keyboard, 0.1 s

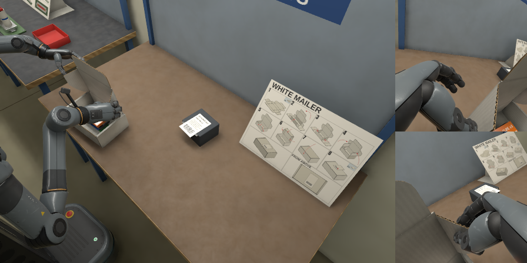R -339 768 755, 5 58 82, 100 0 -6, 0, tips 17 41 122, 24 56 124, 6 55 124, -13 54 120. L -548 770 968, 55 57 -61, -75 0 -67, 64, tips 17 -6 124, 27 -87 125, 6 -87 125, -16 -87 121. Base. Camera 1811, 0 78 63, 100 0 0

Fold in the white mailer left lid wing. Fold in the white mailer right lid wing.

L> d7 s6 e3 z3
